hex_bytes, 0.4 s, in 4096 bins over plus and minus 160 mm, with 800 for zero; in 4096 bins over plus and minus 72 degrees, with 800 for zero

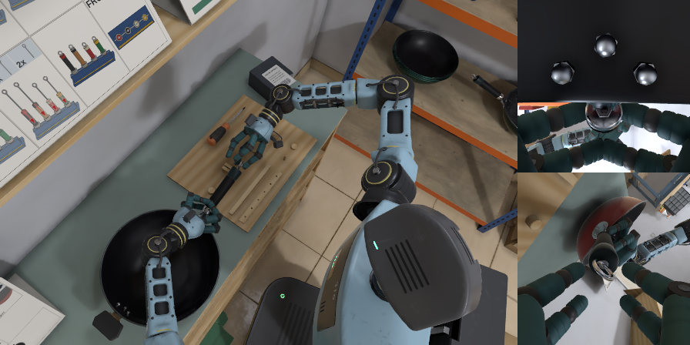R 21 921 521, -57 31 -76, 43 -68 -60, 34, tips 19 -25 131, 19 25 131, -19 24 131, -19 -24 131. L -47 976 405, 55 37 75, -81 0 59, 19, tips 19 18 108, 19 -18 107, -19 -4 107, -19 4 106. Base. Camera 1090, 8 88 46, 100 -9 0

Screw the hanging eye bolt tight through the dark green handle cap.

8478B58018007FD2D0B35800800800800800800800800800800800800800800800800800800F5C800800800800800800800800800800800800800800800
